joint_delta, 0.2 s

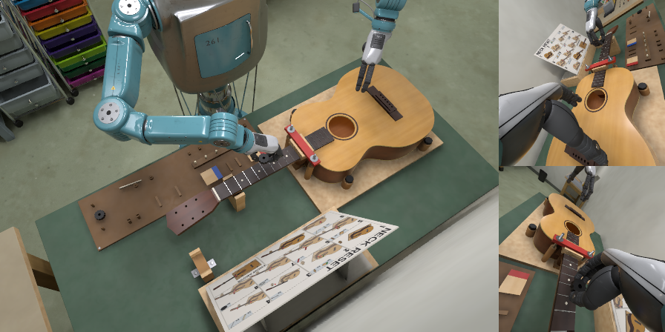R joints 81 38 -71 94 87 -63 -14, 528 -98 173, 0 1 -100, 41 91 1, 22, tips 15 28 124, 24 64 125, 6 65 125. L joints 80 76 -63 113 95 -65 -9, 461 303 229, 0 1 -100, -71 71 0, 96, tips 15 12 123, 21 -106 124, 4 -106 125. Torso joints 319. Base. Camera 919 -389 1089, -38 24 -89, 52 85 0

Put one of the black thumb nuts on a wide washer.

R528397498400496484480485t502519494i498490497m500491496 L499500500500501501499500
